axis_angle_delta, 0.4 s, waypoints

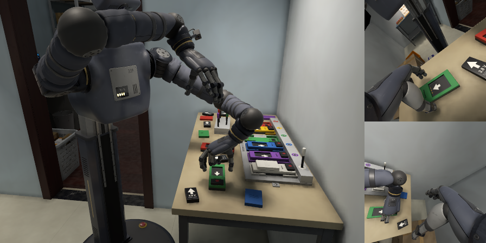R 439 32 1159, 0 0 -100, 100 0 0, 96, tips 15 -12 123, 21 106 124, 4 106 125, -13 107 122, -28 104 102. L 448 121 872, 0 0 -100, 85 52 0, 77, tips 15 -1 125, 23 -93 126, 6 -93 126, -10 -40 66, -21 -39 59. Base. Camera 861 -589 1346, -59 73 -34, 78 63 -1

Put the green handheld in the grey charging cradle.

right position: 0.0 0.0 0.0
left position: -0.2 0.0 -2.7; gripper: 6.5; thumb: 0.0 -0.5 0.0; index: 0.0 0.6 0.0; middle: 0.0 0.7 0.0; ring: 0.0 0.0 0.0; little: 0.1 0.0 0.0
base: 0.0 0.0 0.0
